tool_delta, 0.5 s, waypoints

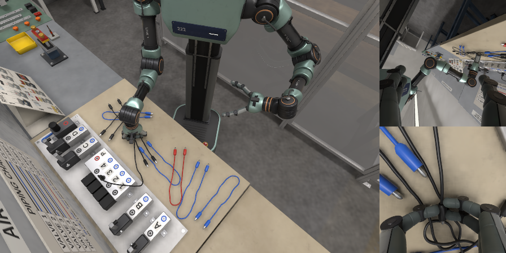R -265 959 495, -12 99 6, -99 -11 -12, 6, tips 0 -13 128, 12 9 130, -12 11 129. L 193 716 567, -84 34 43, -30 36 -88, 126, tips 0 75 145, 12 -74 147, -12 -74 147. Base. Camera 1780, 2 86 51, 100 -2 0

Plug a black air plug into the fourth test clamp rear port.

R501506485499506500494t500517489i500484490m500486492 L500501500 B500500500
